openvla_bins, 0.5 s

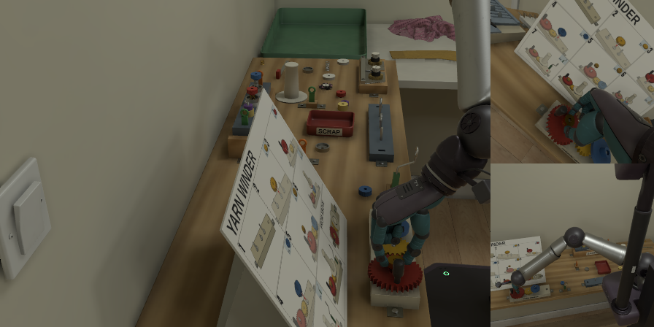R 234 148 992, 3 88 48, -100 3 0, 10, tips 13 29 124, 16 64 126, 7 45 70, -10 42 62, -22 40 57. Base. Camera 673, -3 -88 -48

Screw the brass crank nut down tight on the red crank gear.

128 128 128 128 128 128 33 116 124 129 138 132 129 128 128 128 128 128 128 128 128 128 128 128 128
